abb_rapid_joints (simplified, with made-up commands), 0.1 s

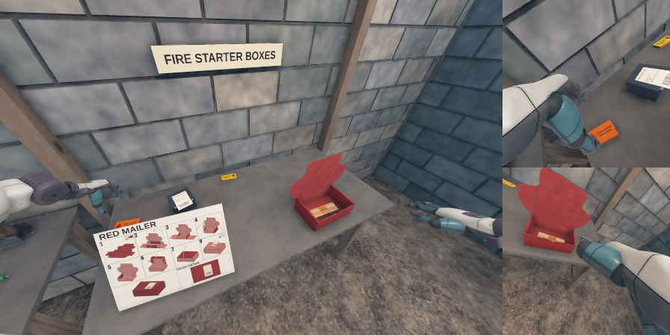R joints 34 105 -54 118 69 -25 31, 473 -567 1019, 0 1 -100, 100 6 0, 51, tips 77 112 85, 38 177 120, 6 189 125. L joints 57 93 -74 100 67 -30 38, 546 670 967, 2 -7 -100, -97 -26 0, 95, tips 21 0 153, 30 -115 155, 6 -116 155. Torso joints 561. Base. Camera 124 8 1553, 78 7 -62, 10 -100 0
T_ROB_R: MoveAbsJ [34.4,105.0,-54.4,118.1,68.8,-24.5,31.0], v10, fine, tool0;
T_ROB_R: g_MoveTo 50.6;
T_ROB_R: Set_thumb [77.0,112.3,84.9];
T_ROB_R: Set_index [37.5,177.3,119.6];
T_ROB_R: Set_middle [6.2,189.4,125.3];
T_ROB_L: MoveAbsJ [57.2,93.2,-73.6,99.7,67.2,-30.3,38.4], v10, fine, tool0;
T_ROB_L: g_MoveTo 94.6;
T_ROB_L: Set_thumb [21.4,-0.4,153.4];
T_ROB_L: Set_index [30.1,-115.4,155.0];
T_ROB_L: Set_middle [6.0,-115.5,154.7];
Set_torso [560.6];
Set_base [0.0,0.0,0.0];

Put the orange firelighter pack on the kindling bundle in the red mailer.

T_ROB_R: MoveAbsJ [34.4,104.9,-54.4,118.0,68.8,-24.7,31.0], v10, fine, tool0;
T_ROB_R: Set_thumb [74.3,112.2,84.4];
T_ROB_R: Set_index [37.7,177.5,119.4];
T_ROB_R: Set_middle [6.8,189.9,125.9];
T_ROB_L: MoveAbsJ [54.2,92.4,-75.9,95.1,66.3,-24.9,39.1], v400, fine, tool0;
T_ROB_L: g_MoveTo 94.4;
T_ROB_L: Set_thumb [21.7,-0.5,153.3];
T_ROB_L: Set_index [30.0,-115.6,155.0];
T_ROB_L: Set_middle [6.0,-115.4,154.6];
Set_base [0.0,-0.2,0.0];
